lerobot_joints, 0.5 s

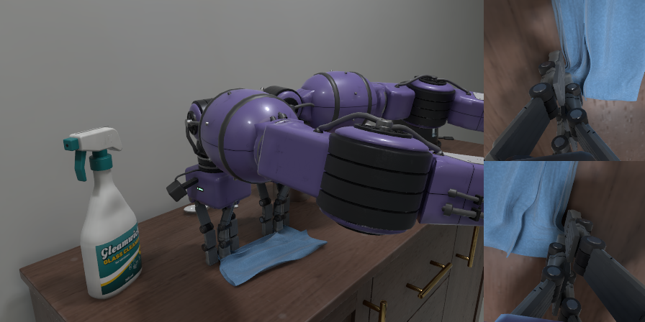R joints 142 11 -81 47 -79 91 -22, 630 273 17, -2 4 -100, 100 -2 -2, 0. L joints 130 97 -88 87 105 -89 -72, 632 421 18, -2 -3 -100, -100 1 2, 0. Torso joints 195. Camera 124 871 419, 68 -67 -32, -71 -71 -2
{"right_j1.pos": 141.9, "right_j2.pos": 10.6, "right_j3.pos": -80.5, "right_j4.pos": 47.3, "right_j5.pos": -78.7, "right_j6.pos": 90.7, "right_j7.pos": -21.8, "right_grip.pos": 0, "left_j1.pos": 129.8, "left_j2.pos": 97.0, "left_j3.pos": -88.3, "left_j4.pos": 87.3, "left_j5.pos": 104.7, "left_j6.pos": -88.9, "left_j7.pos": -72.2, "left_grip.pos": 0, "t1.pos": 194.6}

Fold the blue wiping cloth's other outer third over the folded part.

{"right_j1.pos": 142.4, "right_j2.pos": 11.0, "right_j3.pos": -80.3, "right_j4.pos": 47.9, "right_j5.pos": -78.5, "right_j6.pos": 91.0, "right_j7.pos": -21.4, "right_grip.pos": 0, "left_j1.pos": 130.2, "left_j2.pos": 97.5, "left_j3.pos": -87.7, "left_j4.pos": 87.7, "left_j5.pos": 104.8, "left_j6.pos": -89.4, "left_j7.pos": -72.1, "left_grip.pos": 0, "t1.pos": 194.6}
